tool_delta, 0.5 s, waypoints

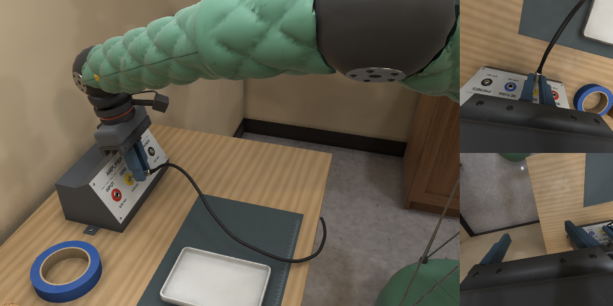R 57 327 900, 0 100 0, -30 0 -95, 110. L -174 514 665, 23 97 -7, -29 0 -96, 12. Camera 601, 0 58 82, 100 1 0

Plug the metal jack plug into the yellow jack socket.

R499500500500500500500 L486500504500499500488
